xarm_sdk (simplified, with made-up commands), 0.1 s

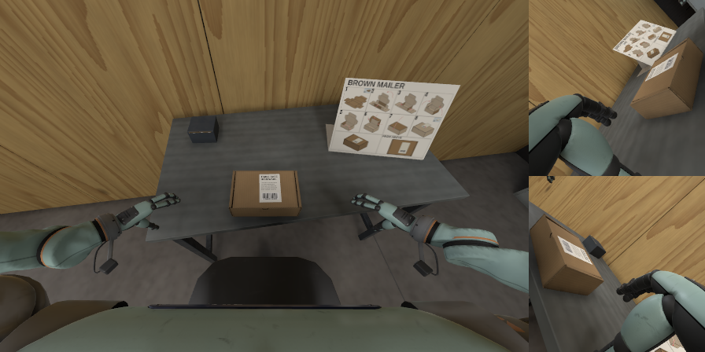R 286 -292 938, 32 28 -90, 69 58 43, 81, tips 13 -11 103, 18 89 104, 3 90 105. L 289 287 938, 32 -27 -91, -69 58 -42, 81, tips 13 10 103, 18 -89 104, 4 -90 106. Base. Head 0 53. Camera 95 0 1425, 56 0 -83, 0 -100 0
right.set_servo_cartesian([286.3, -291.7, 937.8, 154.7, -0.3, 129.9])
right.set_gripper_position(850)
right.move_thumb(12.6, -10.6, 103.2)
right.move_index(18.0, 89.2, 104.2)
right.move_middle(3.4, 89.7, 105.1)
left.set_servo_cartesian([288.9, 286.9, 937.7, -154.9, 0.0, -130.2])
left.set_gripper_position(850)
left.move_thumb(12.8, 10.1, 103.4)
left.move_index(17.9, -89.3, 104.1)
left.move_middle(3.6, -89.5, 105.5)
base.move(0.0, 0.0, 0.0)
head.move(0.1, 52.7)

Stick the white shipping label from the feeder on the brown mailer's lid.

right.set_servo_cartesian([287.9, -293.6, 936.7, 154.7, -0.1, 129.7])
right.move_thumb(12.7, -9.8, 103.6)
right.move_index(18.2, 89.3, 103.9)
right.move_middle(3.5, 89.1, 105.0)
left.set_servo_cartesian([289.7, 287.1, 937.3, -155.0, -0.1, -130.2])
left.move_thumb(12.9, 9.8, 103.6)
left.move_index(18.0, -89.5, 104.5)
left.move_middle(3.7, -90.1, 105.8)
base.move(-0.1, 0.0, 0.0)
head.move(0.0, 52.7)
